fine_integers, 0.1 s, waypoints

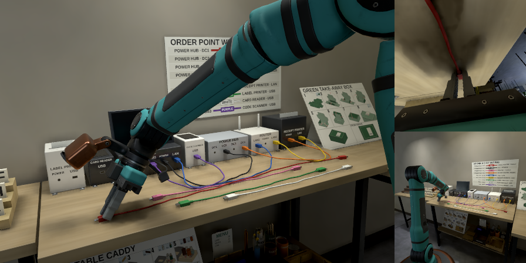R 602 404 17, -12 56 -82, -98 -21 0, 12. Camera -97 413 330, 93 -32 -19, -34 -94 -5
60198,40375,1717,-20899,16844,6513,1203

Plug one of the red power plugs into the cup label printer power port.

60367,40846,2717,-20866,16846,6627,45
